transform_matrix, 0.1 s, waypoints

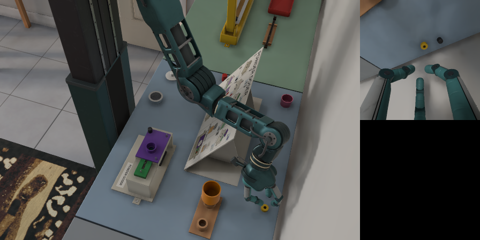R 522 -206 116, 38 -7 -92, 77 58 27, 26, tips 0 -22 153, 18 10 153, -19 11 152. Base. Camera 452 -787 1159, -21 58 -78, 94 34 0
matrix: -0.513 0.768 0.384 0.522 0.812 0.579 -0.072 -0.206 -0.278 0.275 -0.921 0.116; gripper: 0.026; thumb: 0.000 -0.022 0.153; index: 0.018 0.010 0.153; middle: -0.019 0.011 0.152
base: 0.000 0.000 0.000

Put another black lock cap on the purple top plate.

matrix: -0.630 0.688 0.359 0.524 0.718 0.693 -0.069 -0.196 -0.296 0.215 -0.931 0.109; middle: -0.018 0.010 0.152
base: 0.001 0.000 0.001
